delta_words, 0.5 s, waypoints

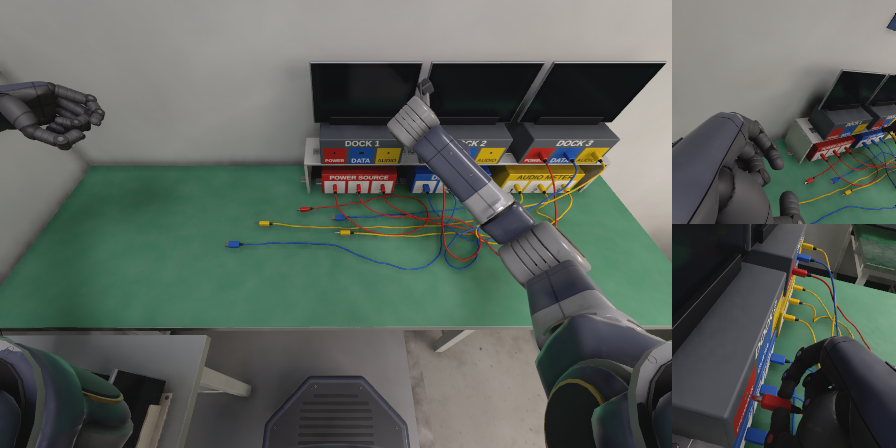R 258 463 516, 5 89 45, 99 0 -10, 1, tips 19 34 106, 21 56 108, 6 45 63, -10 43 56, -22 42 51. L -384 268 373, 82 56 -16, -19 0 -98, 12, tips 18 -28 107, 17 -66 108, 6 -43 74, -10 -40 66, -21 -39 59. Base. Head 0 54. Camera 1407, 0 81 59, 100 0 0

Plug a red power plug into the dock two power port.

R left 1 up 1 away 10 tipaway 0 close 1t502512494i500488492m500499500r500500501l500500500 L right 0 tipaway 0t500500501i500500500m500500500r500500500l500500499 B500500500 E499499
